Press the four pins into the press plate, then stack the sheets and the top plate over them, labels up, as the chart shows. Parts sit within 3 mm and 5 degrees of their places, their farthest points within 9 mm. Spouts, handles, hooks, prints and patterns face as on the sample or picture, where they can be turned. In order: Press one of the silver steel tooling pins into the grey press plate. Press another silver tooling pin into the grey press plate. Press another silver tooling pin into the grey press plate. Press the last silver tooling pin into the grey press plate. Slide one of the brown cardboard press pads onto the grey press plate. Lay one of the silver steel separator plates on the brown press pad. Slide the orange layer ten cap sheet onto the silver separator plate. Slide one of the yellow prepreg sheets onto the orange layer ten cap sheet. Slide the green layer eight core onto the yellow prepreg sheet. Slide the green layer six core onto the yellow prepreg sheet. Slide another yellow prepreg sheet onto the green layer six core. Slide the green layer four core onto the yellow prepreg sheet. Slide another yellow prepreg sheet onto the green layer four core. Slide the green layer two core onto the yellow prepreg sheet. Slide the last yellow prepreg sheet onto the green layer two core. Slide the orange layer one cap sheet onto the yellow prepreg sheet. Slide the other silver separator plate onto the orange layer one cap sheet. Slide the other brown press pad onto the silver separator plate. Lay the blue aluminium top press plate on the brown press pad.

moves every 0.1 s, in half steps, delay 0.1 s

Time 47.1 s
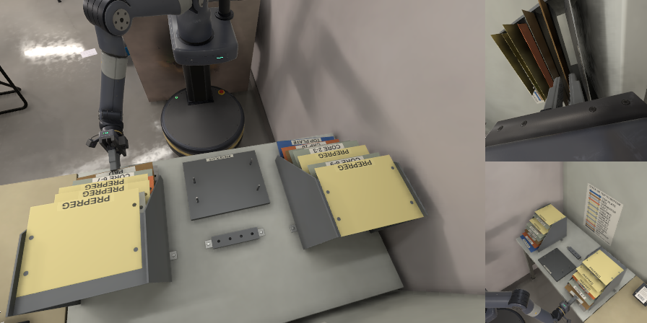C563 R412684329529500404500600500014e417609419

hold
hold
R501498502500500500486
hold
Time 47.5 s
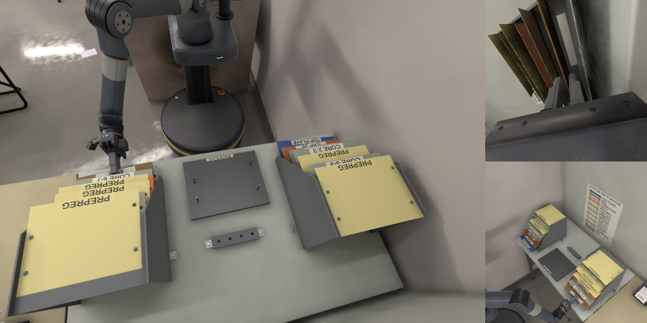C563 R413684327529500404500600500014e418610418

R501498502
hold
R500498504
R495494522
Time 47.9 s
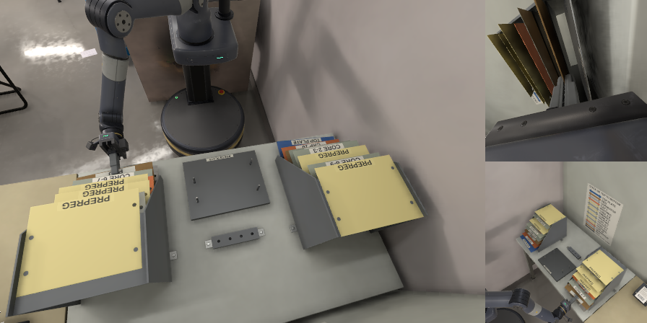C563 R413684327529500404500600500001e418610418

R491490545497502499500
R487492573
R484494595498504501500
R480496605498504501500
